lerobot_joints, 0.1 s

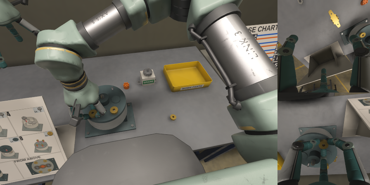R joints 112 -4 -105 105 -96 82 -157, 353 100 170, 0 0 -100, 56 83 0, 24, tips 0 -21 146, 17 10 146, -17 10 146. L joints 120 39 -110 77 -106 116 -93, 554 287 308, 0 0 -100, 0 -100 0, 142, tips 0 82 147, 71 -41 147, -71 -41 147. Torso joints 348. Camera 100 -12 575, 60 -11 -79, -18 -98 0
{"right_j1.pos": 111.7, "right_j2.pos": -3.7, "right_j3.pos": -105.2, "right_j4.pos": 105.5, "right_j5.pos": -95.8, "right_j6.pos": 82.0, "right_j7.pos": -156.6, "right_grip.pos": 17, "right_thumb_x.pos": 0.0, "right_thumb_y.pos": -20.6, "right_thumb_z.pos": 146.1, "right_index_x.pos": 17.4, "right_index_y.pos": 9.7, "right_index_z.pos": 146.3, "right_middle_x.pos": -17.3, "right_middle_y.pos": 9.6, "right_middle_z.pos": 146.1, "left_j1.pos": 119.8, "left_j2.pos": 38.7, "left_j3.pos": -110.0, "left_j4.pos": 77.3, "left_j5.pos": -106.4, "left_j6.pos": 116.1, "left_j7.pos": -93.3, "left_grip.pos": 100, "left_thumb_x.pos": 0.0, "left_thumb_y.pos": 82.0, "left_thumb_z.pos": 146.6, "left_index_x.pos": 71.1, "left_index_y.pos": -41.0, "left_index_z.pos": 146.5, "left_middle_x.pos": -71.1, "left_middle_y.pos": -41.1, "left_middle_z.pos": 146.5, "t1.pos": 347.8}

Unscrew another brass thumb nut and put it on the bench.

{"right_j1.pos": 111.3, "right_j2.pos": -3.6, "right_j3.pos": -104.7, "right_j4.pos": 105.8, "right_j5.pos": -96.9, "right_j6.pos": 82.8, "right_j7.pos": -133.3, "right_grip.pos": 20, "right_thumb_x.pos": 0.0, "right_thumb_y.pos": -22.0, "right_thumb_z.pos": 145.8, "right_index_x.pos": 19.4, "right_index_y.pos": 10.7, "right_index_z.pos": 145.3, "right_middle_x.pos": -20.3, "right_middle_y.pos": 10.5, "right_middle_z.pos": 145.1, "left_j1.pos": 119.8, "left_j2.pos": 38.7, "left_j3.pos": -110.0, "left_j4.pos": 77.3, "left_j5.pos": -106.4, "left_j6.pos": 116.1, "left_j7.pos": -93.3, "left_grip.pos": 100, "left_thumb_x.pos": 0.0, "left_thumb_y.pos": 82.0, "left_thumb_z.pos": 146.6, "left_index_x.pos": 71.1, "left_index_y.pos": -41.0, "left_index_z.pos": 146.5, "left_middle_x.pos": -71.1, "left_middle_y.pos": -41.1, "left_middle_z.pos": 146.5, "t1.pos": 347.8}
